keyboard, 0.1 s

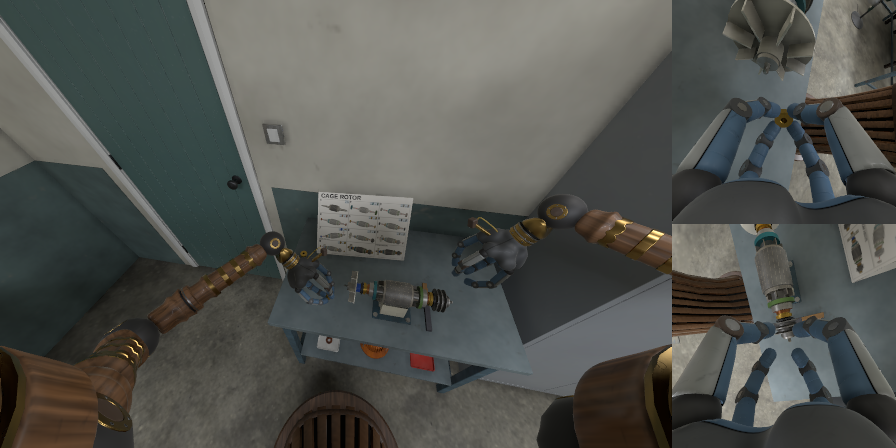R 398 609 378, -42 91 1, 85 40 34, 42, tips 0 -31 179, 30 0 179, 0 30 179, -31 0 179. L -33 787 387, 64 70 -31, 58 -71 -41, 21, tips 0 20 178, 21 0 178, 0 -20 178, -20 0 177. Base. Head 0 46. Camera 896, 0 72 69, 100 0 0

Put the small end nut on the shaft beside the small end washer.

L> d1 r2 w2 k2 q2 l3 x15 thumb 0 -2 -2 index -2 0 -2 middle -1 2 -2 ring 2 -1 -2
